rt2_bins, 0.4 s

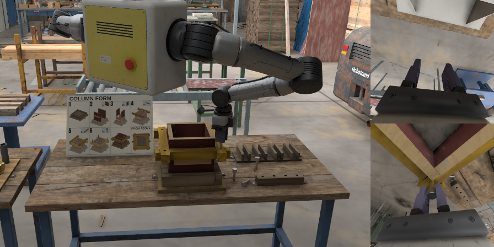R 298 -170 227, 1 0 -100, 98 20 1, 18. L 449 560 288, 1 0 -100, -67 74 0, 49. Camera -930 -882 826, 76 55 -36, 59 -81 2

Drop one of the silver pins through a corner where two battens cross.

0 128 128 107 128 128 128 255 128 128 128 128 128 128 123
